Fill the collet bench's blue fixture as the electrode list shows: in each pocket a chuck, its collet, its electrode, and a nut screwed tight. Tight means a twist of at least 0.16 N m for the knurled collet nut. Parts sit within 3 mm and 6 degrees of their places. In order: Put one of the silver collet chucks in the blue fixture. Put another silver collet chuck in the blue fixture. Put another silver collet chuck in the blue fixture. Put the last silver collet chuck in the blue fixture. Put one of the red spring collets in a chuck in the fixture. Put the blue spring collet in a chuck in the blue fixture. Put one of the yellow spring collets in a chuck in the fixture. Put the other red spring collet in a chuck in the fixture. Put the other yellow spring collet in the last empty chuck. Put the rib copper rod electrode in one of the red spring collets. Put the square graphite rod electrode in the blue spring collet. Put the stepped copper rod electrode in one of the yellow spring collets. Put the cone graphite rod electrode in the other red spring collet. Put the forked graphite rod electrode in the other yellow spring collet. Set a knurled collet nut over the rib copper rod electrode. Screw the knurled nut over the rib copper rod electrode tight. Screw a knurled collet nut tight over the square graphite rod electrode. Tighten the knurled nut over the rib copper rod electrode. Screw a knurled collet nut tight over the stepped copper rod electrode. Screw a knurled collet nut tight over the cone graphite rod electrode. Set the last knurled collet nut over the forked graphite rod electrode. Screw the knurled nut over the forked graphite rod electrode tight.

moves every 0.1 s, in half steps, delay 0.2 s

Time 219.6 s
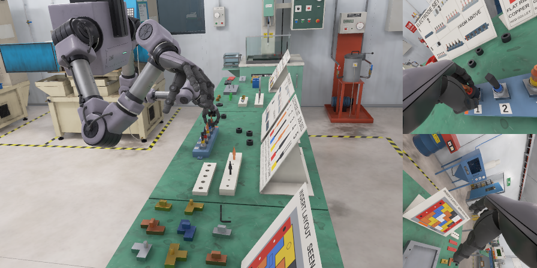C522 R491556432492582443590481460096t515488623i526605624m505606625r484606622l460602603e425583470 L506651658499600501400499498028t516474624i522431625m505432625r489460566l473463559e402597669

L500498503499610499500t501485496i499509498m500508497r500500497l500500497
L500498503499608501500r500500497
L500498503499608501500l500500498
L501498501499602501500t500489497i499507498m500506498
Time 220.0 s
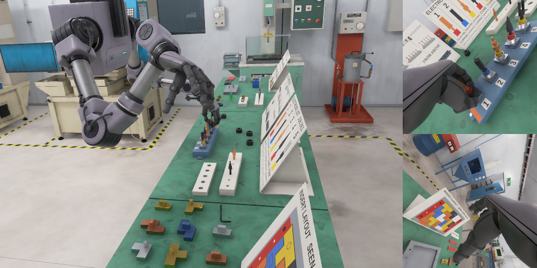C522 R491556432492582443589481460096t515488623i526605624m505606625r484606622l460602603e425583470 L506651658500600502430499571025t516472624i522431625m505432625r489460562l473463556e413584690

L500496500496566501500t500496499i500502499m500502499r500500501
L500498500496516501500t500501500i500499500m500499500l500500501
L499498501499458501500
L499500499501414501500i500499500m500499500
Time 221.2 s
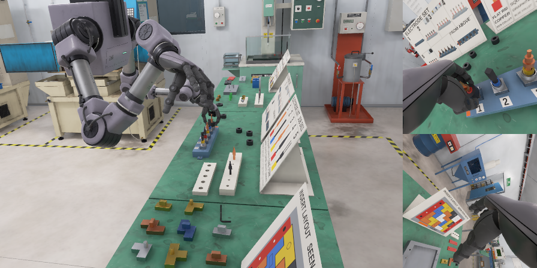C522 R491556432492582443590481460096t515488623i526605624m505606625r484606622l460602603e425583470 L506651658499600499403499475033t515475624i523427625m505428625r489460562l473463556e401600663

L501500501503464500500t500495500i500505500m500505500
Lt501500500i500501500m500501500
L499500501t502494499i500502500m500502499r500500499l500500499
Lt502487497i500505499m500505498r500500497l500500497
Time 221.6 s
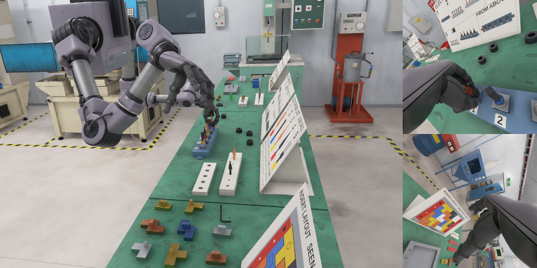C522 R491556432492582443589481460096t515488623i526605624m505606625r484606622l460602603e425583470 L506650658500600500415500448028t515474625i522431626m505431626r489460566l473463560e403603652

L500500500500502500500t501483495i499508498m500507497
L500500500500522500500r500500497
L500500500500548500500t502484495i499510497m500508497r500500497l500500498
L500500503500576500500m500508498l500500498
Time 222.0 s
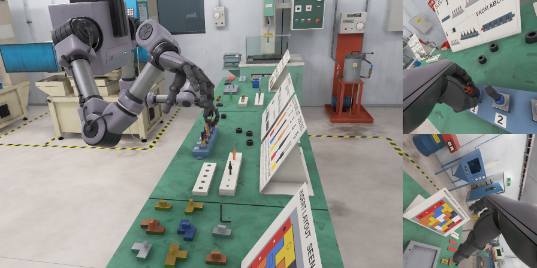C522 R491556432492582443590481460096t515488623i526605624m505606625r484606622l460602603e425583470 L506651658500600500412500453025t515471624i522431625m505432625r489460563l473463557e403603654

L500500503500598500500r500500497l500500498
L499500501500608500500i499509498r500499497l500500498
L499500501499610501500
L500500500499608501500r500499498l500499498
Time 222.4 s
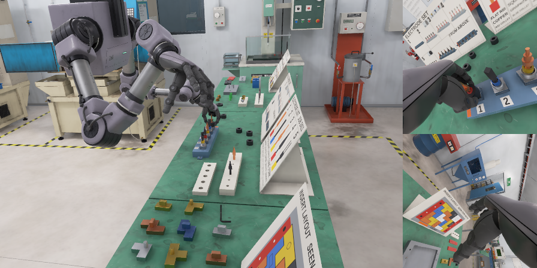C522 R491556432492582443590481460096t515488623i526605624m505606625r484606622l460602603e425583470 L506651658500600502402500519025t516472624i522431625m505433625r489460559l473463555e403593676

L499500501499610501500
L499500501497608503500t500484496r500499498l500499498
L500500500497604503500t500488497i499507499m500505498r500499499
L500500500496566501500t500496499i500502499m500502499r500500501l500500501
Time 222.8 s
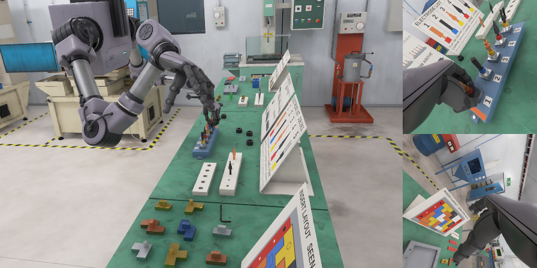C522 R491556432492582443589481460096t515488623i526605624m505606625r484606622l460602603e425583470 L506651658501600502445499583025t515472624i522431625m505433625r488458557l473462553e417583692

L499500499497514500500t501500500i500499500m500499500r500501501
L497500500500456503500t501500500
L497502500500414503500t501500500i500499500m500499500
L496502499500396500500t500501500i500499500m500499500
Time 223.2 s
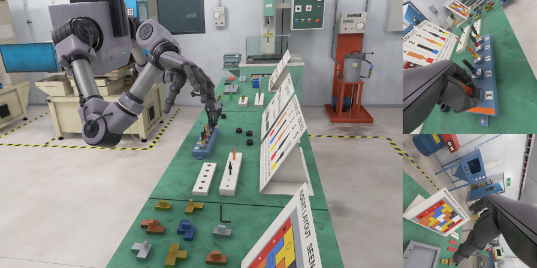C522 R492556432492582443589481460096t515488623i526605624m505606625r484606622l460602603e425583470 L506650658500600501458500591028t515473624i523430625m505431625r488459557l473462553e421583692

L497500497499392499500t500503500i500498500m500498500
L500500497500388497500i500498500
L501500496501388499500
L501500496501392499500t500502500r500501504l500501502
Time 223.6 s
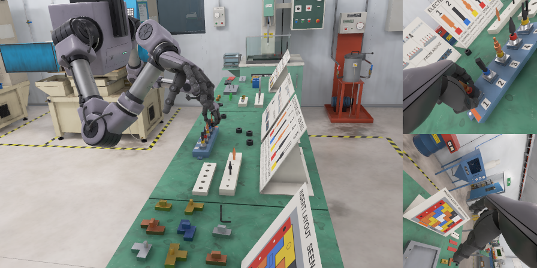C522 R491556432492582443590481460096t515488623i526605624m505606625r484606622l460602603e424583470 L506651658499600500406499534032t515475624i523427625m505429625r488459557l473462553e405590682

L501498499501392499500t500499500i500502500m500502500r500501509l500501506
L501500499503412500500t500495500i500505500m500505500
L501500499503436500500t500496500m500505500
L501500499503486500500t500496500i500505500m500505500
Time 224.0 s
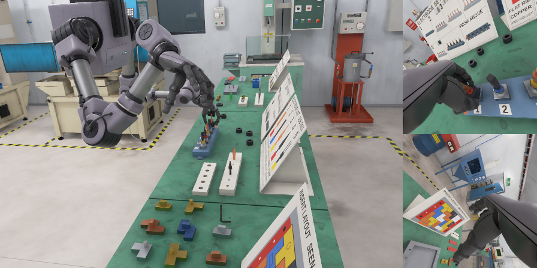C522 R491556432492582443589481460096t515488623i526605624m505606625r484606622l460602603e425583470 L506651658500600499408499462031t515475624i523428625m505430625r489460565l473463558e402602658

L499500501503534500500t500501500i500501500m500501500
L497500503503574500500t500494498i500503499m500503498r500500499l500500499
L497502503500600500500t501487496i500506498m500506497r500500497l500500498
L499500501499610501500t501482495i499508498m500508497l500500497
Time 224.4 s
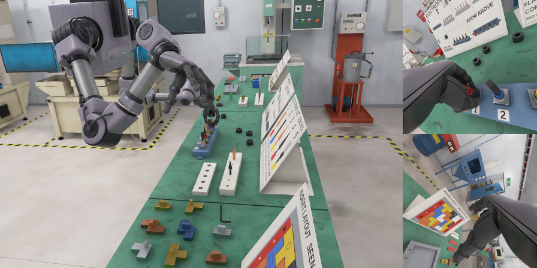C522 R491556432492582443590481460096t515488623i526605624m505606625r484606622l460602603e425583470 L506651658500600501403500478028t515474624i522430625m505432626r489460566l473463559e401600662

L499500501499610501500t501484496i499508498r500500497
L500500500497610500500r500500497l500500498
L499500501497610500500m500509497l500500498
L500500503499610501500r500500497l500500498
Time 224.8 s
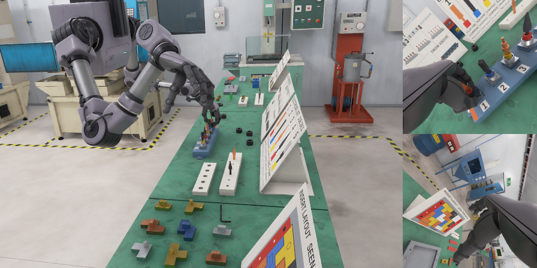C522 R491556432492582443589481460096t515488623i526605624m505606625r484606622l460602603e425583470 L506651658500600501417499555026t515472624i522431625m505432625r489460562l473463556e409587687

L500498500499602501500t501489497i500506499m500507498
L500498500496562501500t500496499i500502499m500502499r500500501l500500501
L499500499497514503500t500501500i500499500m500499500
L497500500500458503500
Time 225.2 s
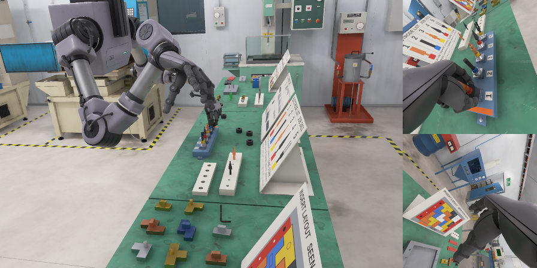C522 R492556432492582443589481460096t515488623i526605624m505606625r484606622l460602603e425583470 L506651658501600500469500595026t516473624i522431625m505432625r489460560l473463555e423583691

L497500500500414500500t500501500i500499500m500499500
L496500499500394500500i500499500m500499500
L499500496499392499500t500502500i500498500m500498500
L501500496500392497500
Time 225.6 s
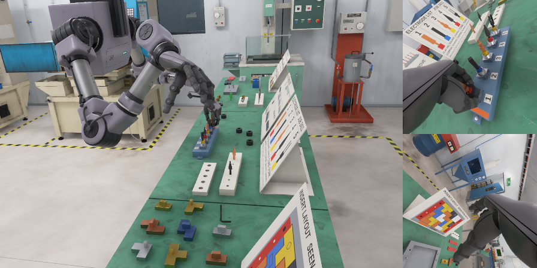C522 R491556432492582443590481460096t515488623i526605624m505606625r484606622l460602603e424583470 L506651658499600501427499568030t515474624i523428625m505429625r489460562l473463556e412584690

L500500497501390499500i500499500
L500500497501390499500t500503500i500501500r500500501l500500501
L503498497503394497500t500500501i500501500m500502500r500500504l500500504
L503498497504410499500t500496500i500504500m500505500r500500504
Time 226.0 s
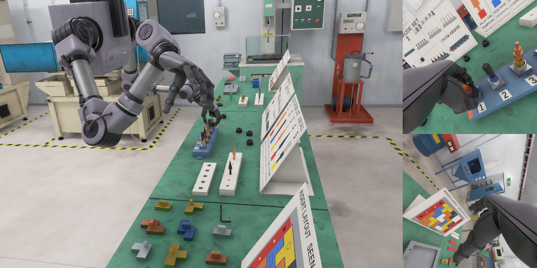C522 R491556432492582443590481460096t515488623i526605624m505606625r484606622l460602603e425583470 L506651658499600499400499495033t515476624i523427625m505428625r489460562l473463556e401597669

L501500499503436500500t500496500i500504500
L501500501503464500500t500495500i500504500m500501500
Lt500501500i500504500m500499500
Lt500494499i500501500m500503499l500500499
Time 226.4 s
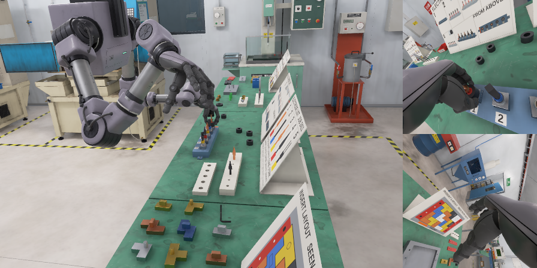C522 R491556432492582443589481460096t515488623i526605624m505606625r484606622l460602603e425583470 L506651658500600500415500448028t515474624i522431625m505431626r489460566l473463560e403603652

L500500500t501488497i500505499m500507498r500500497l500500498
L500500500500504500500t501489497i500503499m500506498l500500497
L500500500500524500500t501492498m500504499r500500497
L499500501500548500500t501491498i500504499m500505499r500500497l500500497
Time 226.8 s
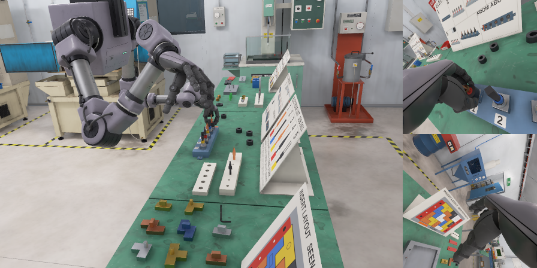C522 R491556432492582443590481460096t515488623i526605624m505606625r484606622l460602603e425583470 L506651658500600500414500448026t515473624i522431625m505432625r489460564l473463558e403603652

L500500503500576500500t501489497i500505498m500505498
L500500503500598500500i500506499m500506498r500500497l500500498
L499500501499608501500t501486497i500506499m500506498r500499497l500500498
L499500501499612501500t500485496i499507499m500507498l500499498
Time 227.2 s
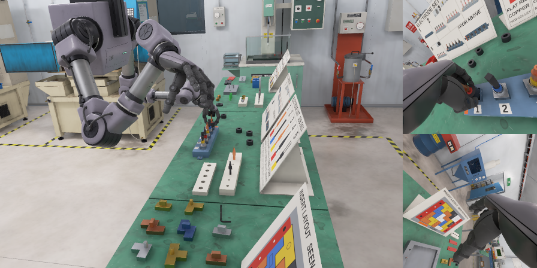C522 R491556432492582443590481460096t515488623i526605624m505606625r484606622l460602603e425583470 L506651658500600501400500497026t516473624i522431625m505433625r489460560l473463555e401597669

L499500501497610500500t500485496i499508498r500499497l500499498
L500500503497608500500r500499498l500499498
L500500503499608501500r500499498
L500500500499604501500t501489497i500506499m500506498
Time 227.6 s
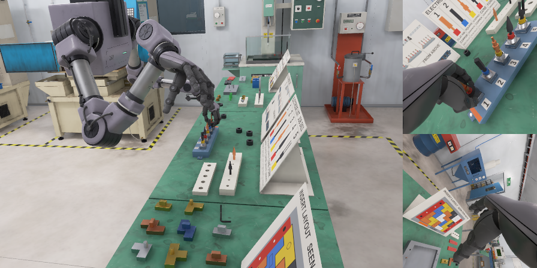C522 R491556432492582443589481460096t515488623i526605624m505606625r484606622l460602603e425583470 L506651658501600501429499571025t515472624i522431625m505433625r488458557l473462553e413584690

L500498500497566503500t500496499i500502499m500502499r500500501
L500500500497516503500t500501500i500499500m500499500r500501501l500500501
L497502500499458501500
L497500500500414500500i500499500m500499500
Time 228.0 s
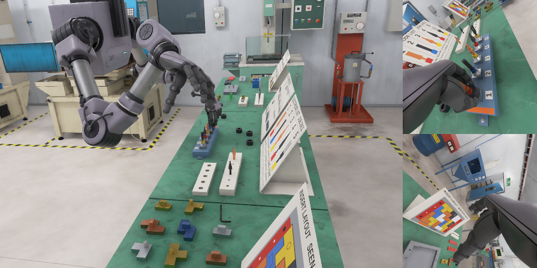C522 R492556432492582443589481460096t515488623i526605624m505606625r484606622l460602603e425583470 L506651658500600500469500595027t515473624i523430625m505432625r488458557l473461552e423584690

L496500499500394500500t500501500i500499500m500499500
L499500496500390500500t500503500i500497500m500498500
L500500497500390497500i500497500m500497500
L500500497500390497500t500502500i500498500m500498500
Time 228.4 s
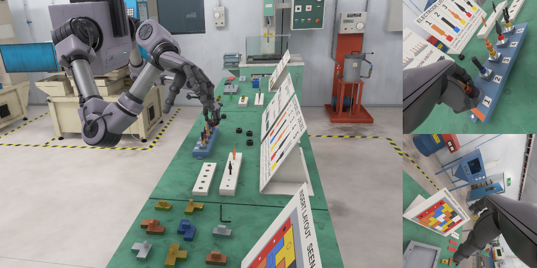C522 R491556432492582443590481460096t515488623i526605624m505606625r484606622l460602603e424583470 L506651658499600500415499553031t515474624i523428625m505430625r488459557l473461553e409586687

L500500497501390499500t500502500r500501504l500501503
L503498497503394500500t500499500i500501500m500502500r500501509l500501507
L503498497503410500500t500496500i500504500m500505500
L501500499504440499500m500505500
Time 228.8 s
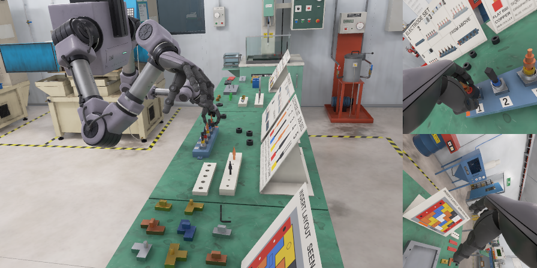C522 R491556432492582443590481460096t515488623i526605624m505606625r484606622l460602603e425583470 L506651658499600499403499475035t515477624i523426625m505428625r489460561l473462556e401600663

L499500501504488499500t500496500i500504500m500506500
L499502501503534500500t500501500i500504500m500500499
L499502504501574501500i500504500
L499500501499598501500t500496499i500501500m500503499
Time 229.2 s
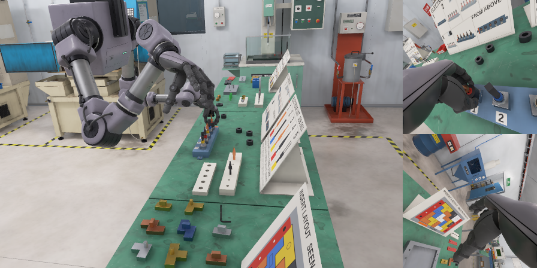C522 R491556432492582443590481460096t515488623i526605624m505606625r484606622l460602603e425583470 L506651658500600501407500463028t515474624i523430625m505432626r489460566l473462560e402602657

L499498501497608500500t501488497i500503499m500507498r500500498l500500498
L499500501499610499500t501483496i499507498m500510498r500500497
L499500501500608500500t501484496i499509498l500500497
L499500501499612501500r500500497
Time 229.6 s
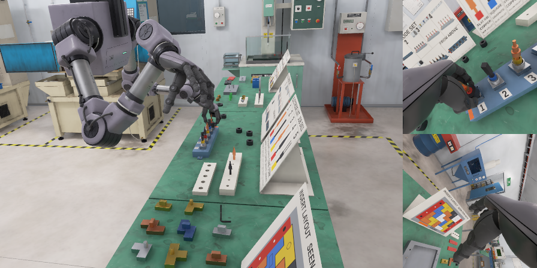C522 R491556432492582443590481460096t515488623i526605624m505606625r484606622l460602603e425583470 L506651658500600501407500537025t515472624i523430625m505433625r489460564l473462558e405590682

L500498503497612503500m500509497r500500497l500500498
L499498501496604501500t501489497i499507498m500507497r500500498
L500498500497566500500t500497499i500502499m500502499r500500501l500499500
L499498499499516501500t500501500i500499500m500499500r500500502l500500501
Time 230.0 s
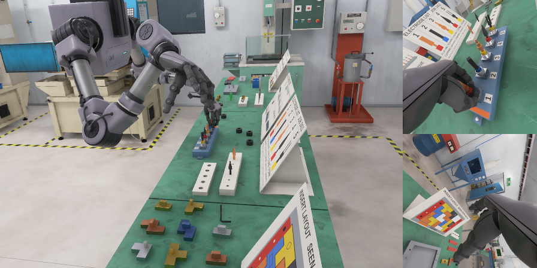C522 R492556432492582443589481460096t515488623i526605624m505606625r484606622l460602603e425583471 L506651658501600501461499592025t515472624i523430625m505433625r489460561l473462556e421583691

L497500500500458503500
L497500500500414503500i500499500m500499500
L496500499500392500500t500501500i500499500m500499500
L499500496500390497500t500503500i500497500m500498500
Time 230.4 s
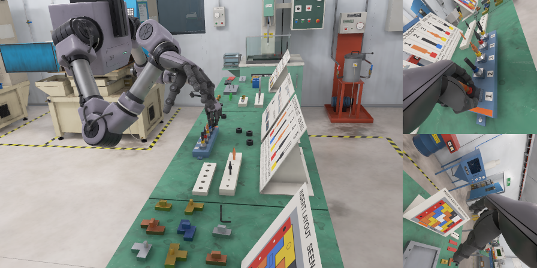C522 R492556432492582443590481460096t515488623i526605624m505606625r484606622l460602603e425583470 L506651659499600501443499582029t515473624i523429625m505431626r489460563l473462557e417583691

L499500496500390497500i500497500m500498500
L501498496500390497500
L503500497501388499500t500502500i500501500r500500501l500500501
L503500497501392499500t500499500m500503499r500500503l500500503
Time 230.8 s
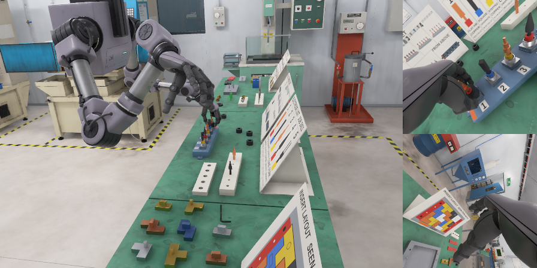C522 R491556432492582443590481460096t515488623i526605624m505606625r484606622l460602603e424583470 L506651658499600500401499516034t515476624i523426625m505428626r489460563l473462557e403593676

L501498499503410497500t500496500i500505500m500506499
L501498499504436499500i500505500m500506500
L501498499503464500500i500505500m500502500
Lt500502500i500505500m500499500
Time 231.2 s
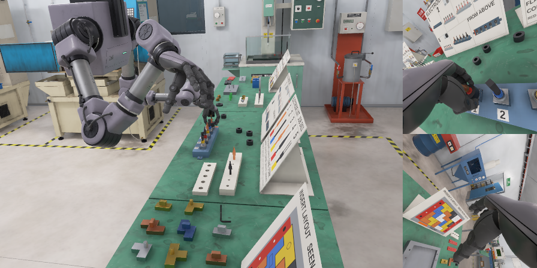C522 R491556432492582443589481460096t515488623i526605624m505606625r484606622l460602603e425583470 L506651658500600500412500453029t515474624i523430625m505431625r489460566l473462560e403603654

Lt501500500i500501500m500502499
Lt501493498i500503499m500505498r500500499l500500499
L499500501500504500500t501490498i500504498m500507498r500500497l500500497
L499500501500524500500t501492499i500504499m500505499
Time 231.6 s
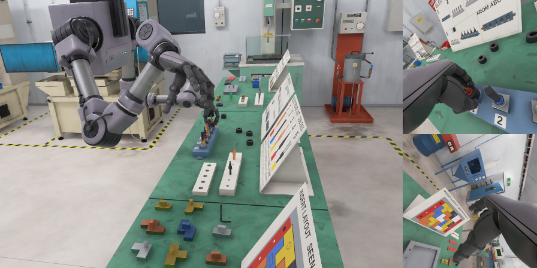C522 R491556432492582443589481460096t515488623i526605624m505606625r484606622l460602603e425583470 L506651658500600500415500447028t515475624i522432626m505432625r489460566l473462560e404604651

L499500501500548500500t501491498i500505499m500506498r500500497
L499500501500576500500t500490498i500506499m500506498r500500497l500500498
L499502501500598500500t500488497i499507499m500507498l500500498
L497500503500608500500t500486496i499507498m500508497r500500497l500500498
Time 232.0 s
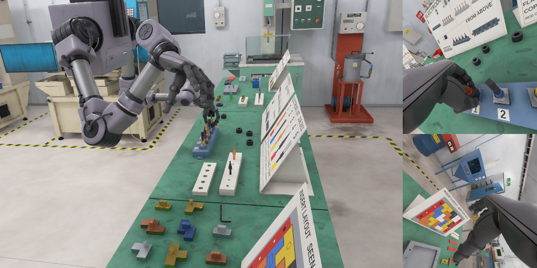C522 R491556432492582443590481460096t515488623i526605624m505606625r484606622l460602603e425583470 L506651658500600501402500478026t516473624i522432625m505433625r489460562l473462557e401600662

L497500503499610501500t500484496i499508498r500499497l500500498
L499502504499610501500t500485496m500509497l500499498
L499502504499608501500r500499497l500499498
L499500504499610501500r500499498l500499498
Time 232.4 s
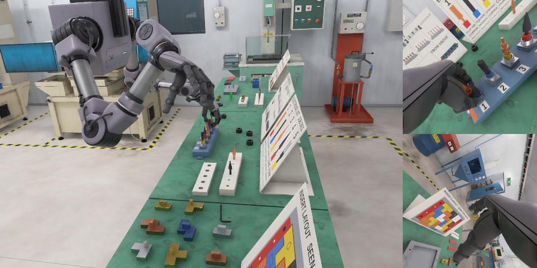C522 R491556432492582443589481460096t515488623i526605624m505606625r484606622l460602603e425583470 L506651658500600502417499555025t515472624i522432625m505433625r488459558l473462554e409587686

L500500503496604501500t500489497i500506499m500507498
L499500501496566501500t500496499i500502499m500502499r500500501l500501500
L499500501499516501500t500501500i500499500m500499500l500501501
L499502501501460501500
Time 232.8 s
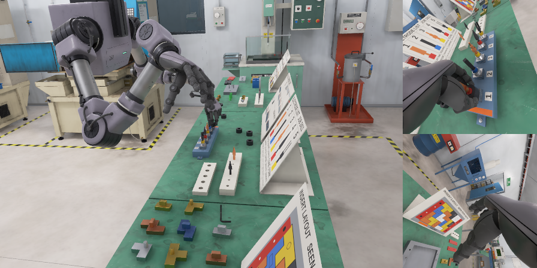C522 R492556432492582443589481460096t515488623i526605624m505606625r484606622l460602603e425583471 L506651658501600500470500595026t515473624i522432625m505433625r488458557l473461552e423584691

L499502501500422500500t500499500i500501500m500502500r500502509l500500507
L497500500499418499500t501492498i500505499m500505498r500501507l500500505
L499498499499438499500t501485496i499508498m500508497r500500502l500499501
L500498500500488500500t501483496i499509498m500510497r500500497l500500498
